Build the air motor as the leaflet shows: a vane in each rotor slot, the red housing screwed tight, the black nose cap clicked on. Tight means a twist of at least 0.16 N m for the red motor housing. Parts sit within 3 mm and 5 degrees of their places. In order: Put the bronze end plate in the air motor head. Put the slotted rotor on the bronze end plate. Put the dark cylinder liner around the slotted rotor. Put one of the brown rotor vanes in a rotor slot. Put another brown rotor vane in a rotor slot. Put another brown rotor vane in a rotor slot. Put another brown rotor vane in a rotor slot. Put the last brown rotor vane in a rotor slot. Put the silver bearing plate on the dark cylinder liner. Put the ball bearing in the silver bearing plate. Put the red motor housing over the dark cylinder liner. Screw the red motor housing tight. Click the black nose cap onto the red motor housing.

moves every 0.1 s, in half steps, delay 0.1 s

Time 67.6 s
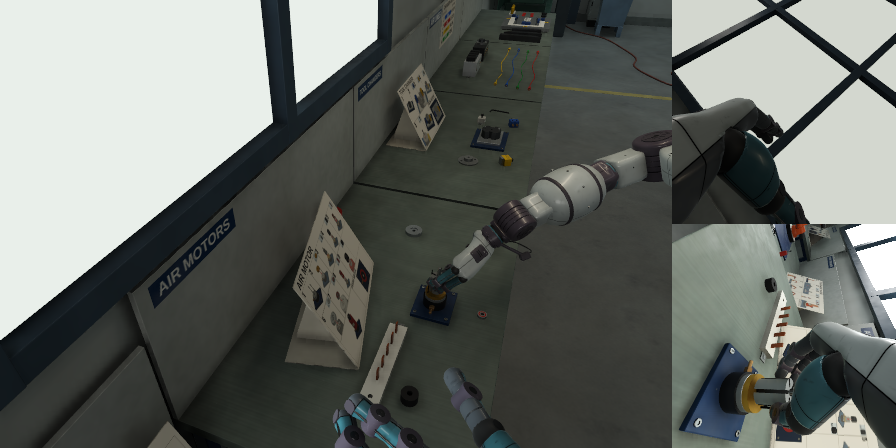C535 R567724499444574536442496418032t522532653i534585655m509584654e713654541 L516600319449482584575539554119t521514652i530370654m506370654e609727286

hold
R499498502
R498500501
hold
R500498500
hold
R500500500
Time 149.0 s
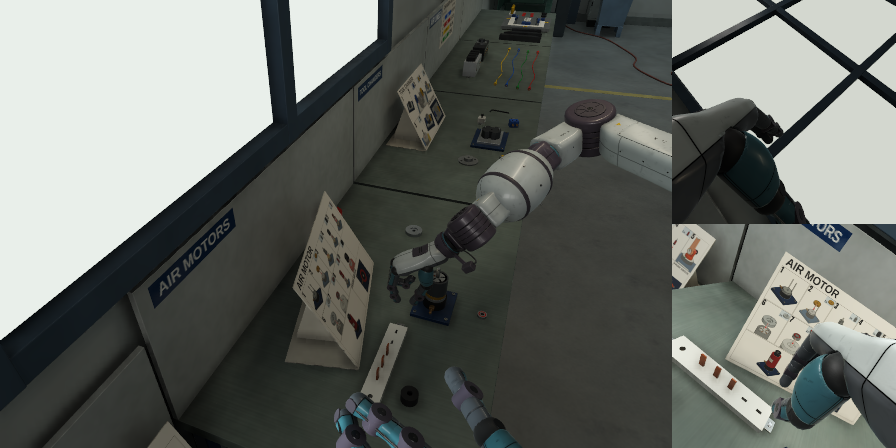C535 R536715466492600499404493529008t521538653i523579655m509554593e652632532 L516600319449482584575539554119t521514652i530370654m506370654e609727287

R452530437502546501500e388534439
R461526447502534501500e408528444
R471522459504524499500
R484512475502514499500
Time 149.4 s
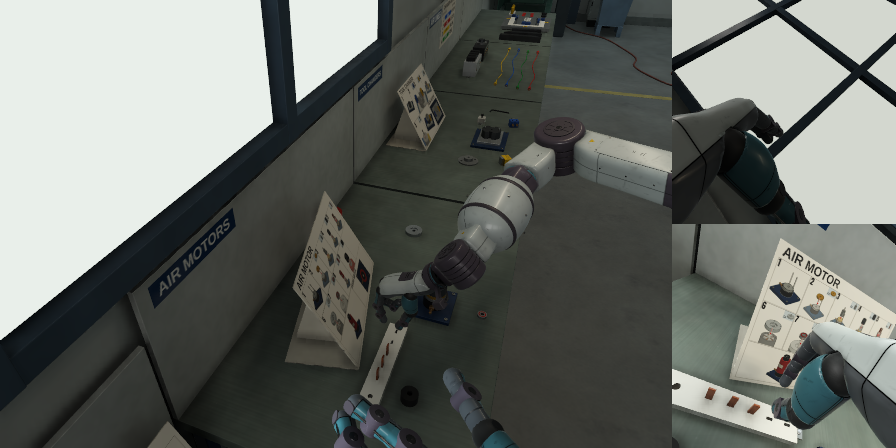C535 R528720455492600502415492552008t521538653i523579655m509554593e633638521 L516600319449482584575539554119t521514652i530370654m506370654e609727287

hold
hold
hold
hold
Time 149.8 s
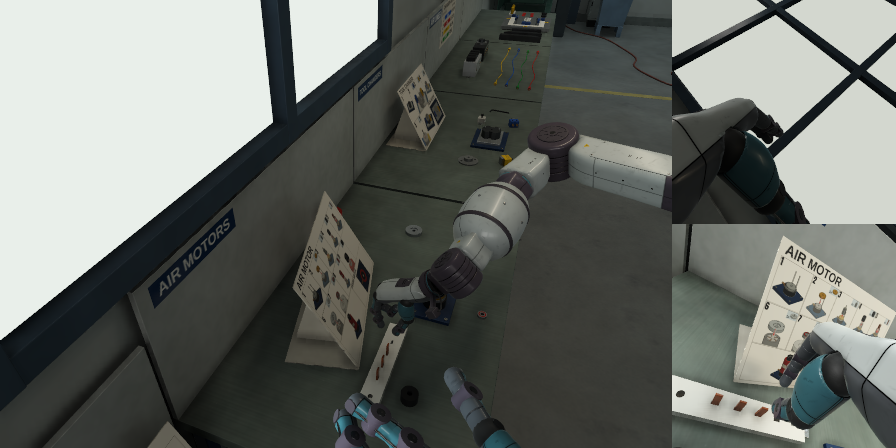C535 R528721454492600503417492554008t521538653i523579655m509554593e631638520 L516600319449482584575540554119t521514652i530370654m506370654e609727286

R501526502
R502550501502500499500
R504560501e496528495
R501548502e496520495
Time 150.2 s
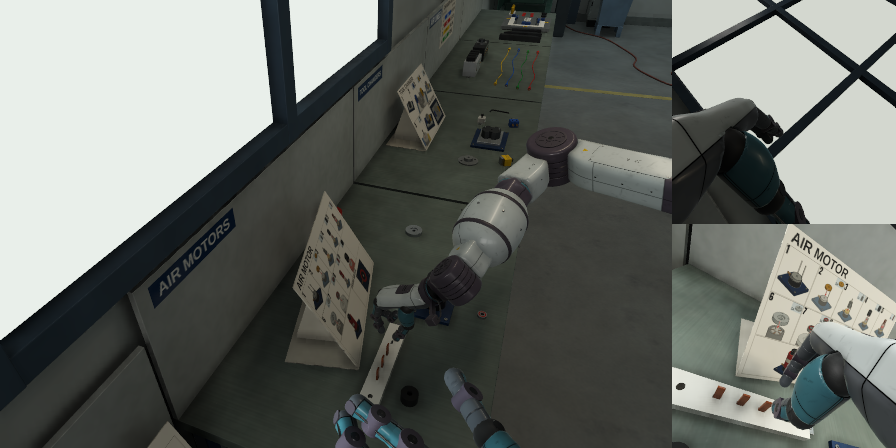C535 R528729454492600504416492554008t521538653i523579655m509554593e631643519 L516600319449482584575539554119t521514652i530370654m506370654e609727286

R501538502
R502532499
R500524500
R500522500
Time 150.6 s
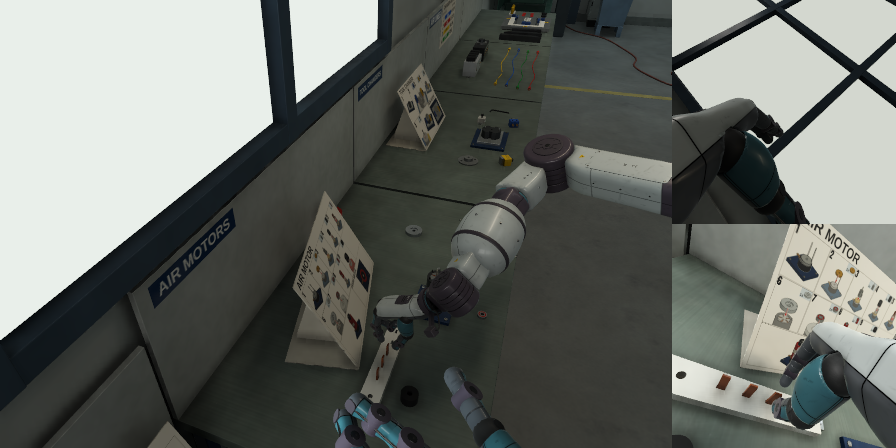C535 R528736454492600504417492554008t521538653i523579655m509554593e631646518 L516600319449482584575539554119t521514652i530370654m506370654e609727286

R500514500500498500500
hold
hold
hold
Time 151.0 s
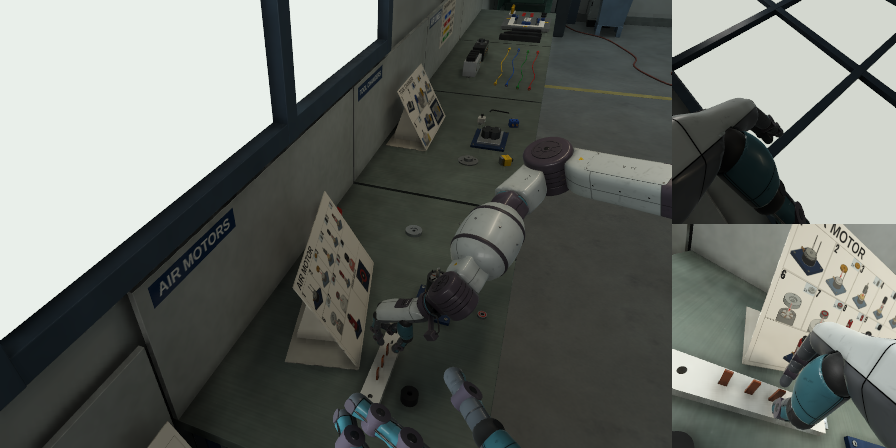C535 R528737454492600504416492554008t521538653i523579655m509554593e631647518 L516600319449482584575539554119t521514652i530370654m506370654e609727286

R499500498
R499500496498502501500
hold
hold
hold
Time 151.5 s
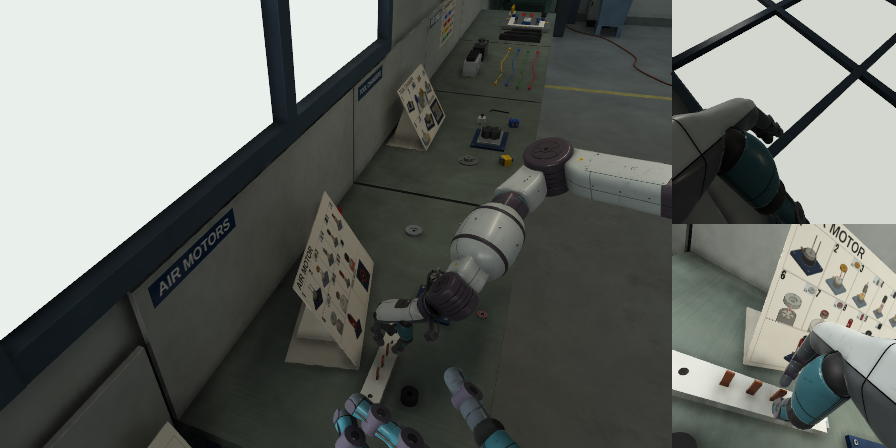C535 R528737454492600503417492555008t521538653i523579655m509554593e631648518 L516600319449482584575539554119t521514652i530370654m506370654e609727286

Rt500503500i500497500
Rt500505500i500495500
hold
Rt500505500i500495500
Rt500504500i500495500
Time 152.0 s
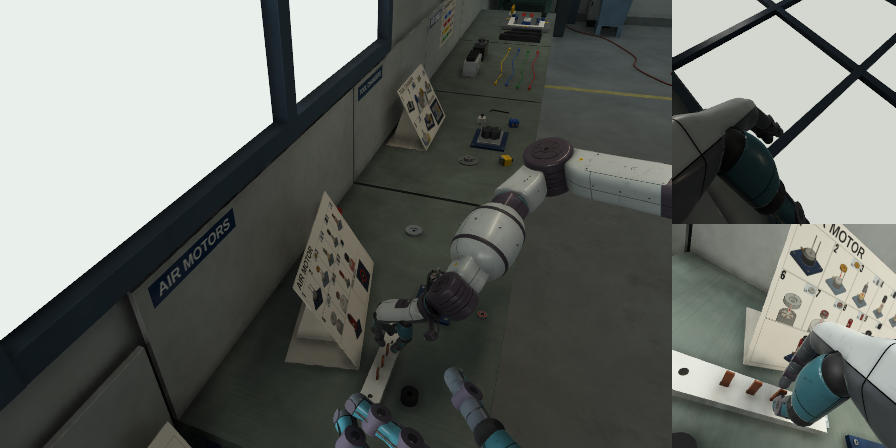C535 R528737454492600503417492555001t521543653i524574655m509554593e631648518 L516600319449482584575539554119t521514652i530370654m506370654e609727286

Rt500504500i501495500
Rt500504500i501495500
Rt500504500i501495500
Rt500501500i500497500
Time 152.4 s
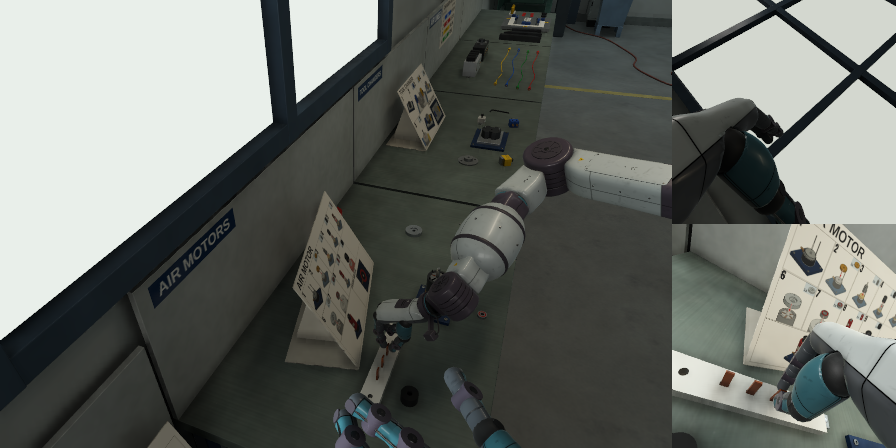C535 R528737454492600503417492555000t521547653i525569655m509554593e631648518 L516600319449482584575539554119t521514652i530370654m506370654e609727286

Rt500503498i500496498m500500499
Rt501507497i501493497m500500496
Rt501510497i501491497
Rm500500496
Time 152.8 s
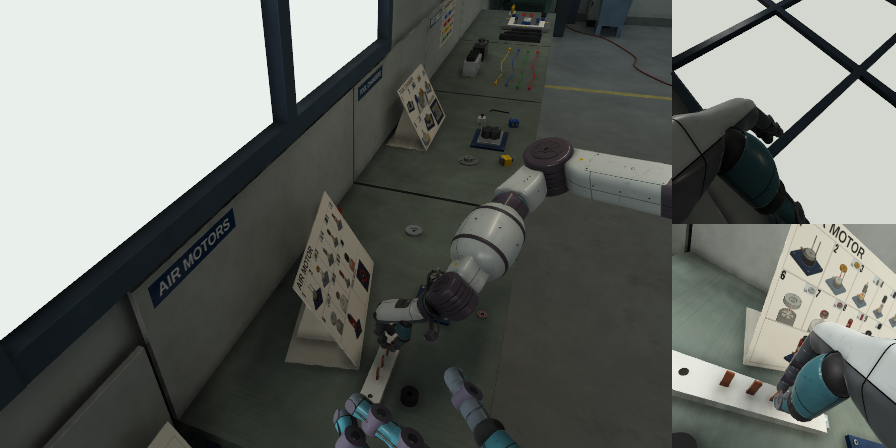C535 R528737454492600503417492555000t521548653i525567655m509554590e631648518 L516600319449482584575539554119t521514652i530370654m506370654e609727286

R500494500m500500496
R500486500m500500496
R500474500m500500496e501482502
R500466500e499476504
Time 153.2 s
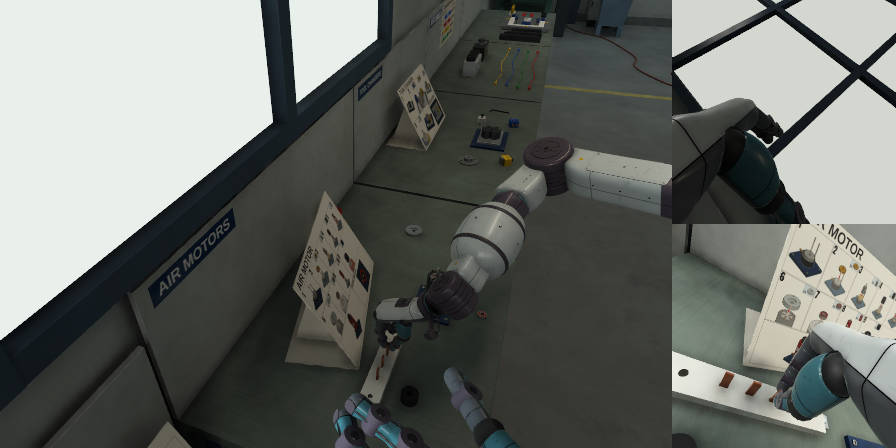C535 R528735454492600503417492554000t521548653i525567655m509554585e631646518 L516600319449482584575539554119t521514652i530370654m506370654e609727286

R506454507500504500500m500500496e505472509
R516446520500510500500e515472516
R528428538500518500500m500500496e528464525
R546424555500524500500e541462532
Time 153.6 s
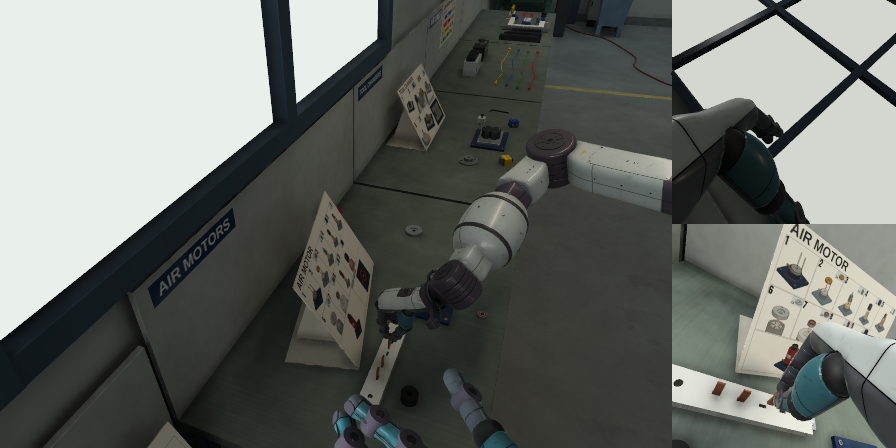C535 R530725457491600503419491558000t521548653i525567655m509554581e634640522 L516600319449482584575539554119t521514652i530370654m506370654e609727286

R558426568500530500500m500501498e552464535
R562428575500534500500e556466535
R564434581501534498500e558468533
R569446584501536498500e562474534
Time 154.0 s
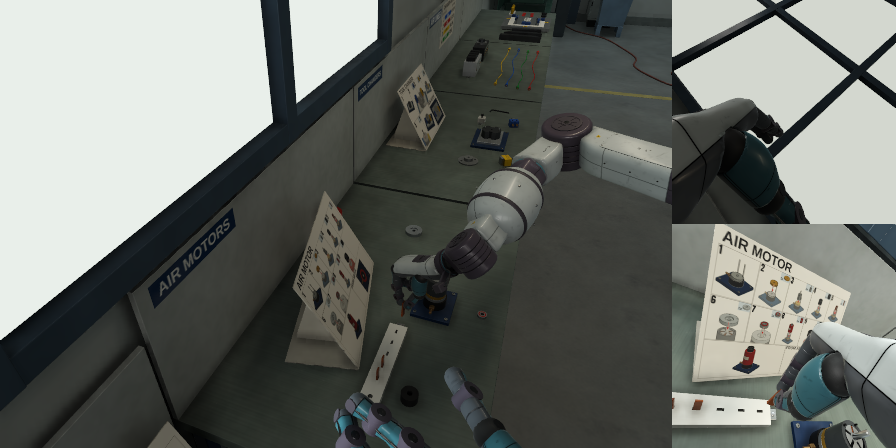C535 R541709471491600505434491574000t521548653i525567655m509555579e646633530 L516599319449482584575540553119t521514652i530370654m506370654e610727286

R567448586501536498500e566474533
R572458589501534498500e572480531
R566478583501528498500e569488528
R556504571499522498500e558500520
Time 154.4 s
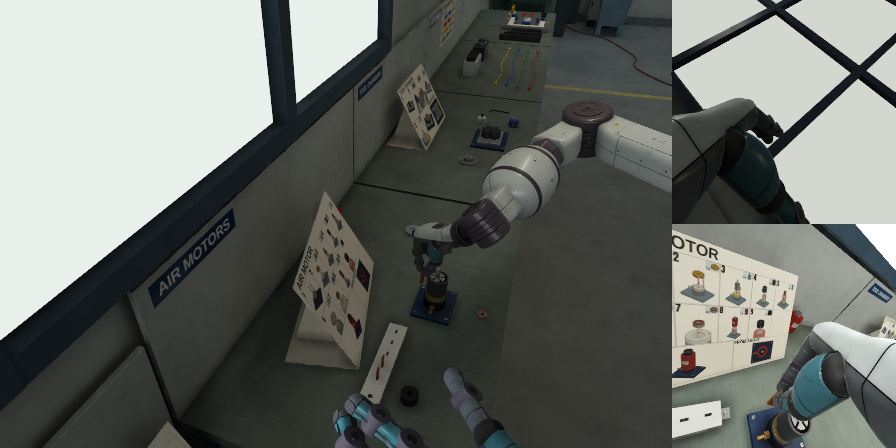C535 R555700489493600507453491588000t521548653i525567655m509555579e661629536 L516600319449482584575539553119t521513652i530370654m506370654e609727286

R540532549499516498500e537512512
R518546524
R502540506
R498524501
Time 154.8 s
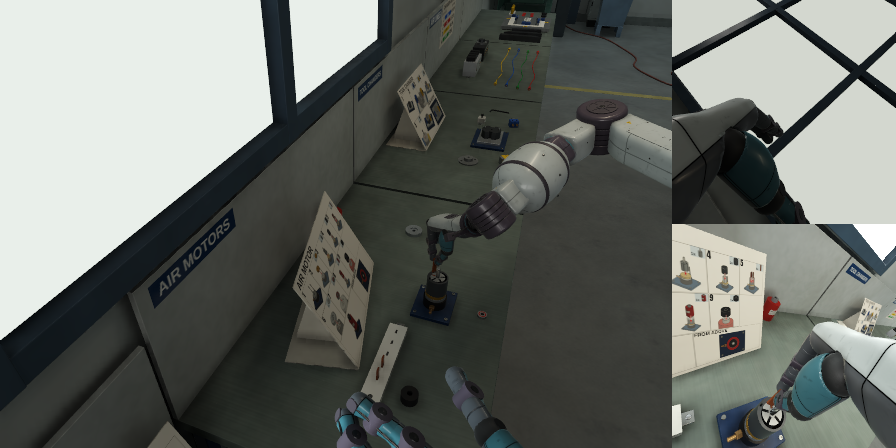C535 R562706498494600507461491592000t521548653i525567655m509555579e666632538 L516600319449482584575540554119t521514652i530370654m506370654e609727286

R500506500502500499500
hold
hold
hold
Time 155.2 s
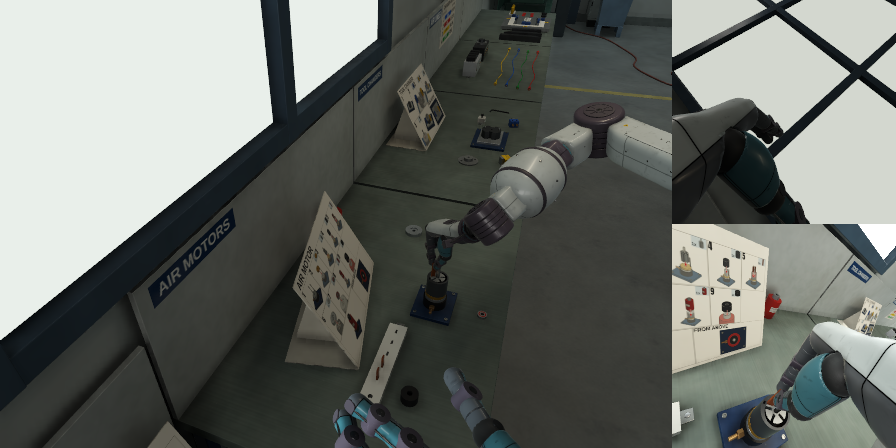C535 R562708498495600508461491592000t521548653i525567655m509555579e665632538 L516600319449482584575540554119t521514652i530370654m506370654e609727286

hold
R502502499
R504504501499502502500
R507506502
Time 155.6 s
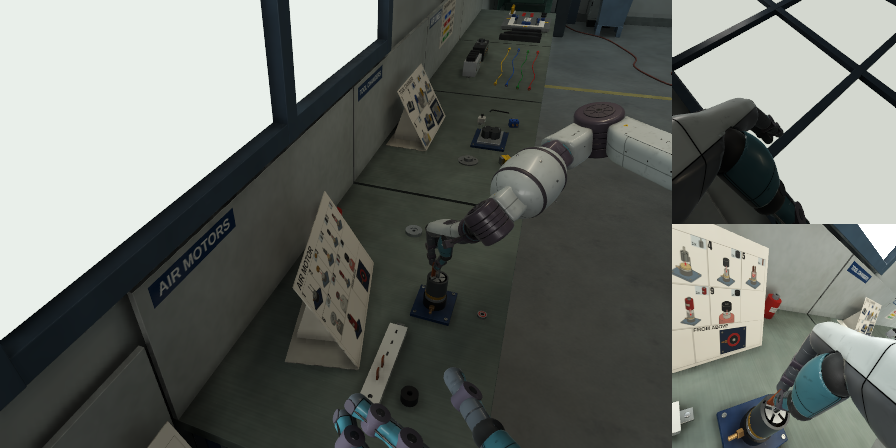C535 R562708498494600508462491592000t521548653i525567655m509555579e666633538 L516600319449482584575539554119t521514652i530370654m506370654e609727286

R507506502499500504500
R505506503
R502508501
R500508500
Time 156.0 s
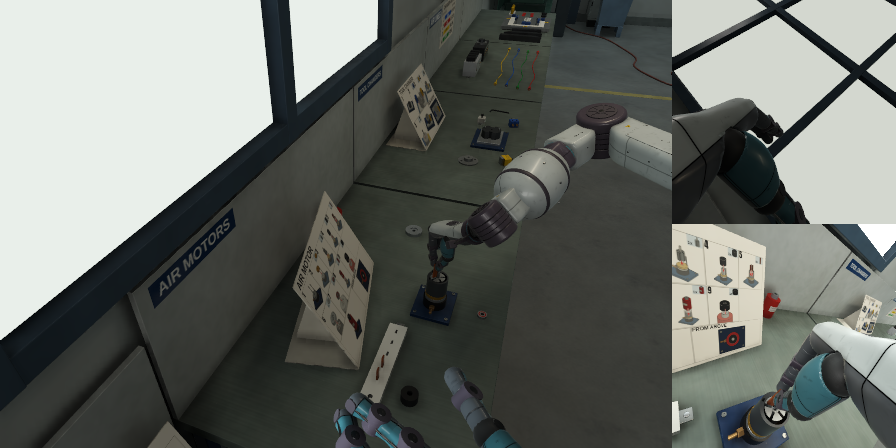C535 R563709498492599507462490592000t521548653i525567655m509555579e667634538 L516600319449482584575540554119t521514652i530370654m506370654e609727286

R498508501
R498506501
R500506500
R502506499
